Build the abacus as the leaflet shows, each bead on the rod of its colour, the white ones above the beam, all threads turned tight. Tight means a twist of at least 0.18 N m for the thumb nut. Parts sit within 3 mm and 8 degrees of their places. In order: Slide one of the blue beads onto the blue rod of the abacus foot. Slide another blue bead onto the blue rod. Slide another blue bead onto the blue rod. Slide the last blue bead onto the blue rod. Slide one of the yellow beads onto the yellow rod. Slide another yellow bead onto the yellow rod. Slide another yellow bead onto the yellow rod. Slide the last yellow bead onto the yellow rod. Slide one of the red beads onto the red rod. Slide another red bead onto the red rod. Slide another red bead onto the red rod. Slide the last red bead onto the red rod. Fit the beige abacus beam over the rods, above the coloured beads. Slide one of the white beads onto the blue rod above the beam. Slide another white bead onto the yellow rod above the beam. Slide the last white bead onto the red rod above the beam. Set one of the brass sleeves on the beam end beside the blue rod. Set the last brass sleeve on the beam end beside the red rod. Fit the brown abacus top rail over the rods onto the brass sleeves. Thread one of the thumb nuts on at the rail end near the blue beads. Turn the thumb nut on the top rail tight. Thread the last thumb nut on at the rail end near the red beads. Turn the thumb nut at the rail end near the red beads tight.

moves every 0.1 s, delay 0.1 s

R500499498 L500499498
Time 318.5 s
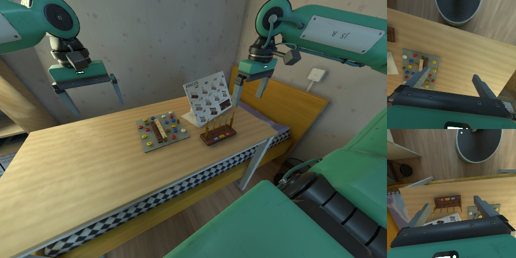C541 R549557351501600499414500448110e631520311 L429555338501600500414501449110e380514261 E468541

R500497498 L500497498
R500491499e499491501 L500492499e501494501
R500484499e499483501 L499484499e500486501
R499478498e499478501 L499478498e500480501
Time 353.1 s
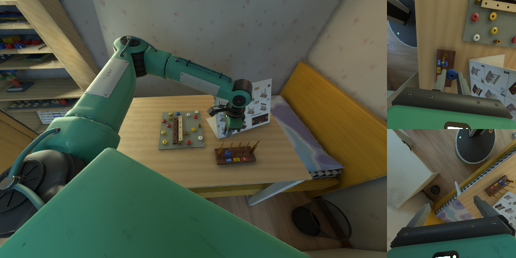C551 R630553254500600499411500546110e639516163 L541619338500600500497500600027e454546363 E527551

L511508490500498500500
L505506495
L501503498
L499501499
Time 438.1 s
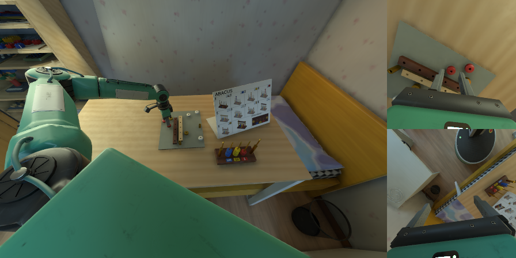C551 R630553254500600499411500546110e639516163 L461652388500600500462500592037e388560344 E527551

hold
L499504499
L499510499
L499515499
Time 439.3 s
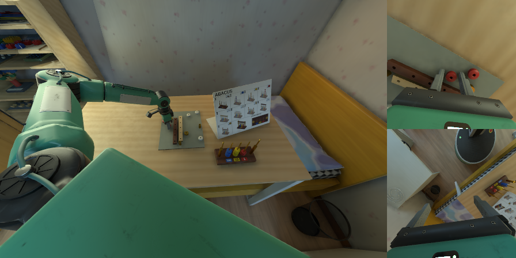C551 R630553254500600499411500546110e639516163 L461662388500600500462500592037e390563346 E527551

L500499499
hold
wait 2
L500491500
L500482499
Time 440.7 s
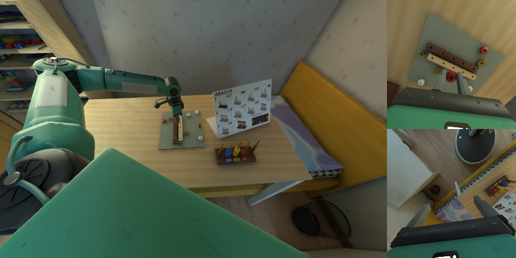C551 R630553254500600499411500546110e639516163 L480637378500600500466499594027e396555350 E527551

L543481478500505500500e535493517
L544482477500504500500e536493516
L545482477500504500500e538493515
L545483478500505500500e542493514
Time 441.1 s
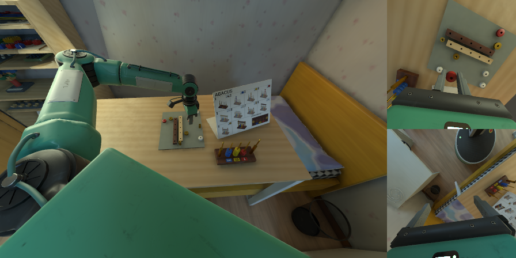C551 R630553254500600499411500546110e639516163 L499629368500600500473500596027e410552357 E527551

L545486477500505499500e543494512
L545487477500504499500e544494510
L545488477500504500500e547494508
L545489477500504500500e548496506
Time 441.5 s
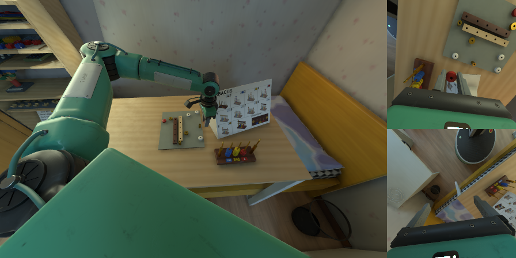C551 R630553254500600499411500546110e639516163 L519623358500600500480500598027e429548362 E527551

L546491477500504499500e547499504
L546494476500505499500e550498501
L546496476500505499500e551499498
L545496477500504499500e551501495
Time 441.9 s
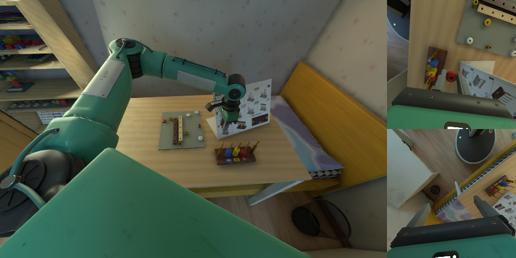C551 R630553254500600499411500546110e639516163 L540619348499600500486500599027e451547363 E527551

L543498478500503499500e548502493
L539500480500503499500
L531503484
L522507488
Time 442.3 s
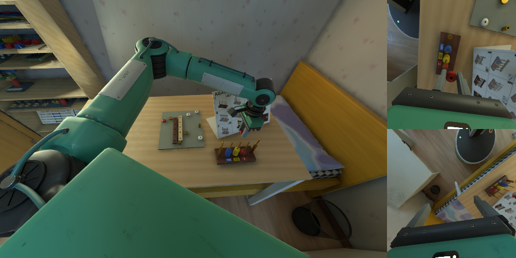C551 R630552254500600499411500546110e638516163 L559618338500600500492500600027e471546360 E527551

L513508492
L506506496
L502503499
hold
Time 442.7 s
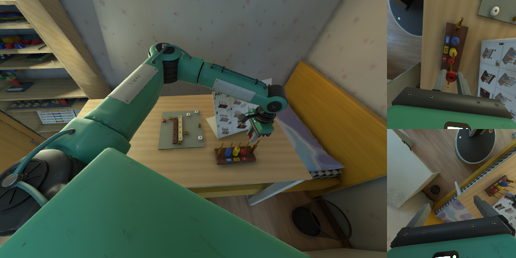C551 R630552254500600499411500546110e638515163 L567621335500600500492500600027e478549358 E527551

hold
L498499499
hold
L498503500
L498508500
L499510499
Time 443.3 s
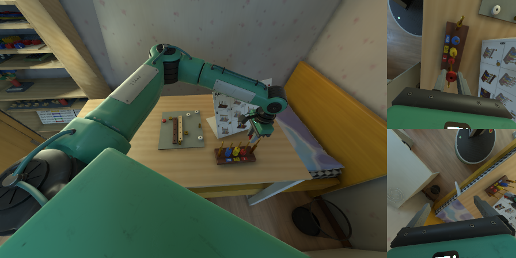C551 R630552254500600499411500546110e638516163 L567622335500600500492500600027e479550358 E527551

L499510499
L498508500
L498507500
L499512499e504504499
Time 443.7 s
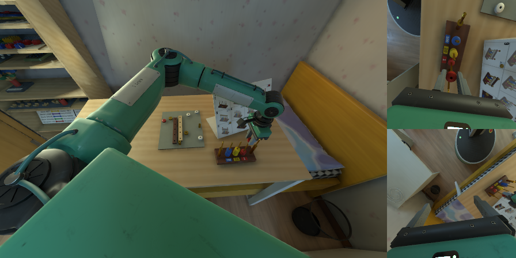C551 R630552254500600499411500546110e638516163 L567627335500600500492500600027e479553358 E527551

L499518499
L499523499
L498527499
L498528499
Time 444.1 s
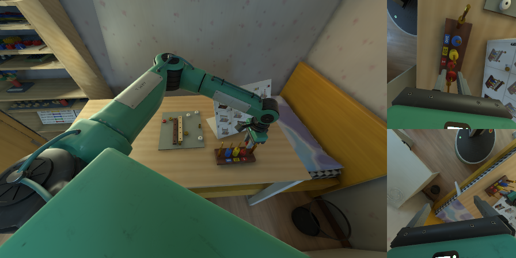C551 R630553254500600499411500546110e638516163 L567636335500600500492500600027e480557358 E527551

L498527499
L499520499
L499512499
L498505499
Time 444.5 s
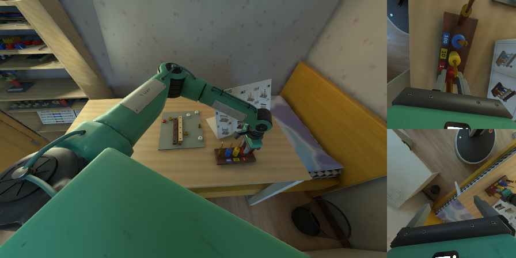C551 R630553254500600499411500546110e638516163 L567647334500600500492500600027e481564357 E527551

hold
hold
L499499499500500500510
hold
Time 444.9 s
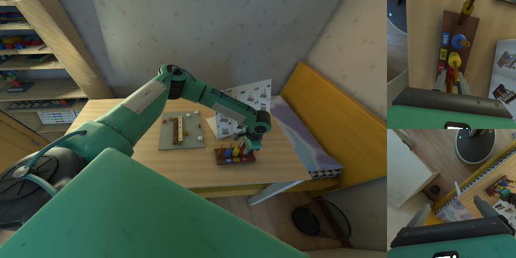C551 R630553254500600499411500546110e638516163 L567648334500600500492500600027e481565357 E527551

hold
hold
L499498500
L499491500e502493500
L498481500
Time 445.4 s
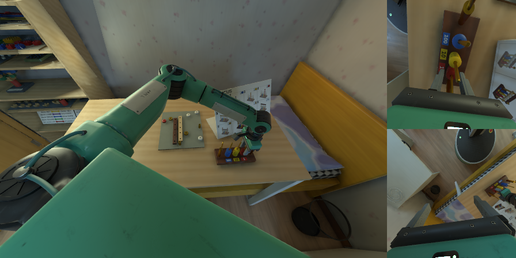C551 R630553254500600499411500546110e638516163 L567648334500600500492500600037e481565357 E527551

L498467500
L498455500
L496449501e494473502
L490451504e488472503
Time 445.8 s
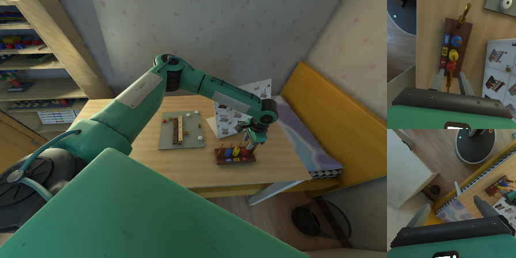C551 R630553254500600499411500546110e638516163 L566632335500600500492500600037e480557358 E527551

L475464513500498500500e475479506
L461480520500495501500e460488509
L454492524500491500500e456494508
L452499525500487500500e452499507
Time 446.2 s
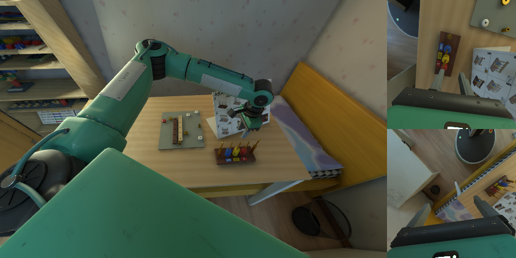C551 R630553254500600499411500546110e638516163 L554619341500600500487500599037e468547361 E527551

L452502525500484500500e451502505
L452504524500483500500e452501502
L452506524500484501500e454502499
L453506524500484501500e454505497
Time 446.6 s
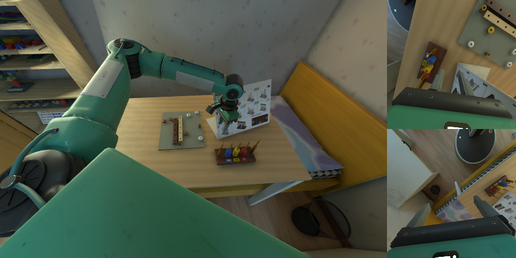C551 R630553254500600499411500546110e639516163 L534621352500600500464500593037e446547363 E527551

L453508524500483500500e455505495
L452510525500483500500e456503492
L453511524500484500500
L454512524500483500500
